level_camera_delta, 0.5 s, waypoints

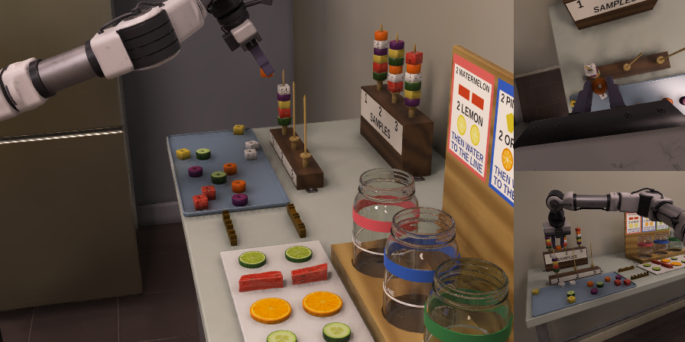R 5 439 1637, 49 87 9, 18 0 -98, 26. Base. Camera 643, -1 39 92, 100 4 0

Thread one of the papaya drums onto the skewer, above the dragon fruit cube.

R512481522500500499497 B500500500
